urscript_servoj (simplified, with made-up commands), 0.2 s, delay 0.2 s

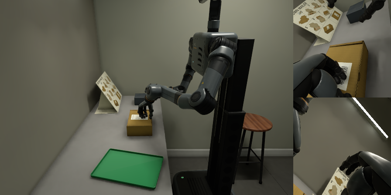R joints -10 49 -59 112 -88 -70 111, 409 -156 1007, 81 -18 -56, 57 3 82, 72, tips 17 2 124, 28 91 125, 6 91 125, -17 91 121. L joints 27 41 -65 113 31 -56 23, 438 9 916, -10 6 -99, -62 77 11, 31, tips 17 -23 124, 26 -70 124, 6 -71 125, -15 -71 121. Torso joints 816. Base. Camera 490 1115 1462, -4 -94 -35, -100 5 -2
right: servoj([-0.1820, 0.8517, -1.0271, 1.9544, -1.5315, -1.2293, 1.9413])
right: rq_move(63)
right: set_thumb([0.017, 0.002, 0.124])
right: set_index([0.028, 0.091, 0.125])
right: set_middle([0.006, 0.091, 0.125])
right: set_ring([-0.017, 0.091, 0.121])
left: servoj([0.4740, 0.7085, -1.1324, 1.9726, 0.5496, -0.9808, 0.4077])
left: rq_move(172)
left: set_thumb([0.017, -0.023, 0.124])
left: set_index([0.026, -0.070, 0.124])
left: set_middle([0.006, -0.071, 0.125])
left: set_ring([-0.015, -0.071, 0.121])
set_torso([0.816])
set_base([0.000, 0.000, 0.0000])

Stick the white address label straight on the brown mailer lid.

right: servoj([-0.1809, 0.8501, -1.0268, 1.9532, -1.5302, -1.2285, 1.9401])
right: set_index([0.027, 0.091, 0.125])
right: set_middle([0.006, 0.092, 0.125])
right: set_ring([-0.017, 0.092, 0.121])
left: servoj([0.4687, 0.6972, -1.1403, 1.9444, 0.5418, -0.9618, 0.4009])
left: rq_move(171)
left: set_index([0.025, -0.071, 0.125])
set_base([0.000, 0.000, -0.0004])
